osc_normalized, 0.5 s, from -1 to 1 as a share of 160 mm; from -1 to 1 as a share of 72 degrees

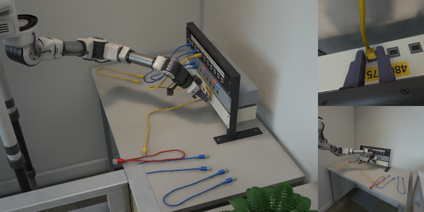R 908 -96 90, 64 -2 -77, 3 100 0, 18. Base. Camera 298 -1448 1111, 23 78 -58, 95 -31 -4

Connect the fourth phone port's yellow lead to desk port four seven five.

[-0.265, 0.012, 0.340, 0.000, 0.000, 0.000, 0.67, 0.000, 0.000, 0.000]
